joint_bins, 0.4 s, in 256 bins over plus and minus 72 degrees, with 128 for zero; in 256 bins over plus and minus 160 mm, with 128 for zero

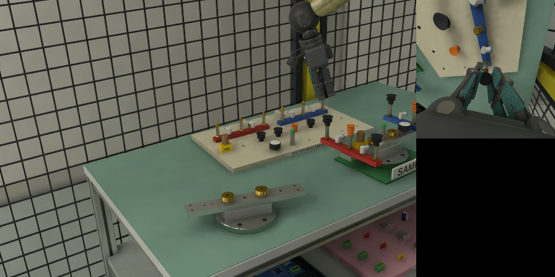R joints 120 33 28 83 -56 -70 -10, 801 -395 85, -22 -15 -96, 57 -82 0, 21. Torso joints 643. Base. Camera 298 936 570, 53 -75 -41, -83 -55 -7

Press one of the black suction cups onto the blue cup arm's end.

131 128 128 129 129 126 128 0 128 128 128 128
